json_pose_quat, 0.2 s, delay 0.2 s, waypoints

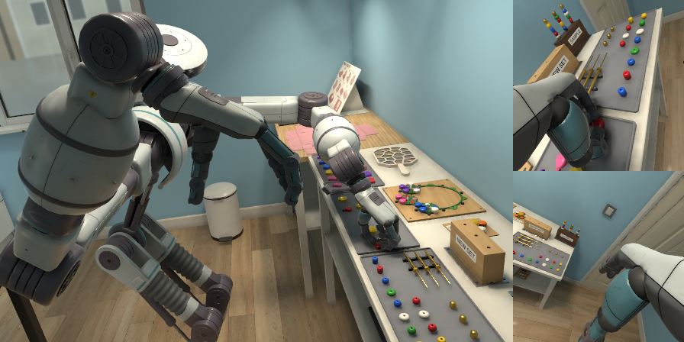R 475 -703 1299, 0 0 -100, 100 0 0, 119, tips 21 -14 152, 30 130 154, 6 130 155. L 721 -187 858, -1 0 -100, -78 62 1, 6, tips 24 -38 133, 27 -75 135, 9 -54 92. Camera 611 -1231 1546, -19 91 -37, 98 15 -13
{"right": {"position": [0.475, -0.703, 1.299], "rotation": [0.001, 0.707, 0.707, 0.001], "gripper": 0.119, "thumb": [0.021, -0.014, 0.152], "index": [0.030, 0.130, 0.154], "middle": [0.006, 0.130, 0.155]}, "left": {"position": [0.721, -0.187, 0.858], "rotation": [0.002, 0.435, -0.901, -0.002], "gripper": 0.006, "thumb": [0.024, -0.038, 0.133], "index": [0.027, -0.075, 0.135], "middle": [0.009, -0.054, 0.092]}}

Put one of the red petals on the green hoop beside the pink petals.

{"right": {"position": [0.476, -0.702, 1.300], "rotation": [0.001, 0.708, 0.706, 0.001]}, "left": {"gripper": 0.000, "thumb": [0.025, -0.046, 0.130], "index": [0.028, -0.068, 0.133], "middle": [0.009, -0.054, 0.086]}}
